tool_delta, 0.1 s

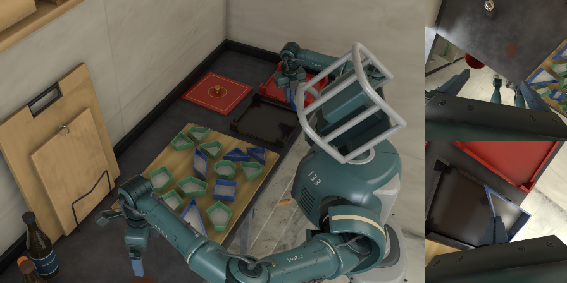R 294 1194 1594, 9 99 3, 96 -10 26, 2. L -168 1030 758, 0 100 0, 12 0 99, 110. Base. Camera 1301, 0 66 75, 100 0 0

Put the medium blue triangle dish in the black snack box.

R498498502500500500498 L500500500
